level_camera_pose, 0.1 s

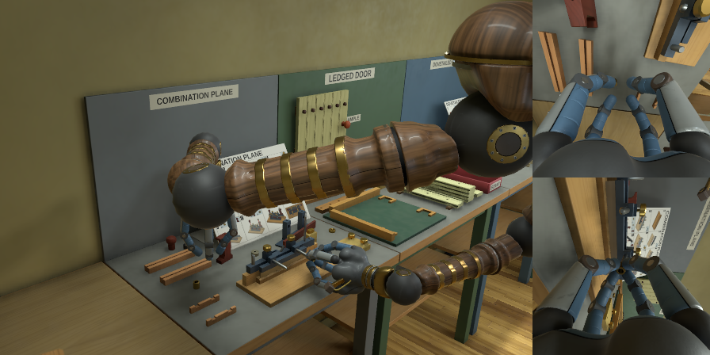R 142 659 1181, -67 14 72, 45 -70 56, 12, tips 0 -16 179, 16 0 179, 0 16 179, -16 0 179. L -148 614 1150, 0 100 0, 99 0 13, 34, tips 0 27 179, 28 0 180, 0 -27 180, -27 0 180. Base. Camera 728, 0 33 94, 100 -1 0
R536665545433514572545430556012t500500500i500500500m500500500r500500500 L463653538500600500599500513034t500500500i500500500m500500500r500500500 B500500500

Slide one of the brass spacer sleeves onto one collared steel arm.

R535665545433514572545430556000t500509495i488500493m500486492r513500493 L463653538500600500599500513029t500496498i495500497m500505497r505500497
